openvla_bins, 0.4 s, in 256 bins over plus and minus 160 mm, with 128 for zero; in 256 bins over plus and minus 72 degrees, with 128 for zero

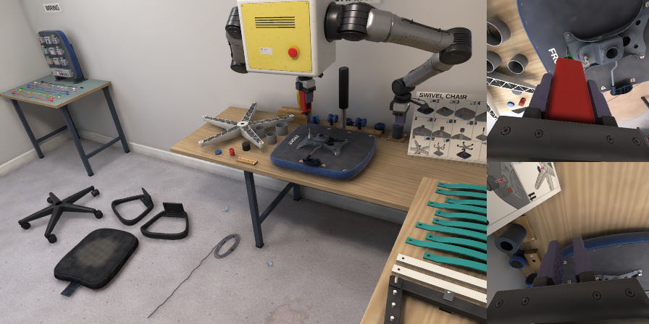R 722 -187 1693, 14 85 51, -54 50 -68, 18. L 310 -314 1818, 12 84 52, 43 43 -79, 42. Base. Camera 1640, -14 -84 -52

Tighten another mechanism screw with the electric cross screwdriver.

128 128 128 128 128 128 48 137 138 142 128 128 128 87 128 128 128
